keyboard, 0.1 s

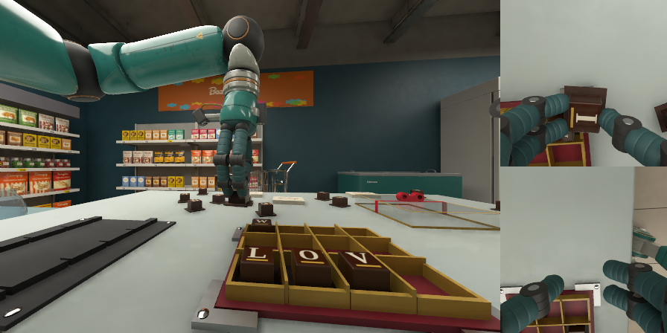R 245 -15 107, -1 100 1, -10 1 -99, 32, tips 0 -25 145, 12 24 146, -12 24 146. L -18 32 273, -2 100 -1, 24 2 97, 23, tips 0 20 145, 12 -19 146, -12 -19 146. Base. Head 20 0. Camera 109, 0 0 100, 100 0 0

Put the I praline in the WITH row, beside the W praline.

R> d22 r2 s4 L> d19 s10 q2 x15
